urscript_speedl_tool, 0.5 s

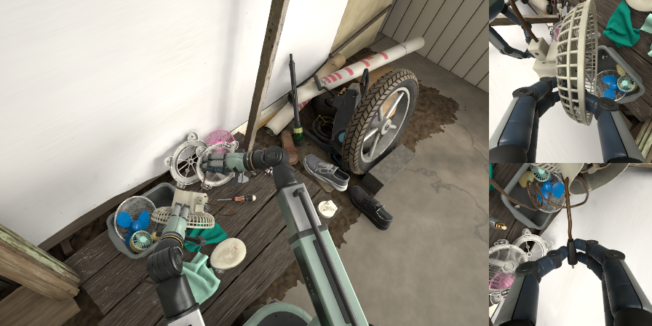R -54 849 555, -84 52 16, -54 -84 -11, 6, tips 0 -10 144, 12 12 147, -12 15 147. L -124 831 376, -3 64 77, -29 73 -62, 0, tips 0 -1 141, 12 -16 147, -12 -12 145. Camera 1340, 7 82 56, 100 -8 0

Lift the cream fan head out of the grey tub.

speedl(in_tool([0.036, -0.041, 0.050, -0.05, 0.66, 0.05]), a=5) # right
rq_move(255) # right
set_thumb([0.000, 0.000, 0.000]) # right
set_index([0.000, 0.000, 0.000]) # right
set_middle([0.000, 0.000, 0.000]) # right
speedl(in_tool([0.000, 0.000, 0.000, 0.00, 0.00, 0.00]), a=5) # left
rq_move(255) # left
set_thumb([0.000, -0.002, -0.002]) # left
set_index([0.000, -0.003, 0.002]) # left
set_middle([0.000, 0.000, 0.000]) # left
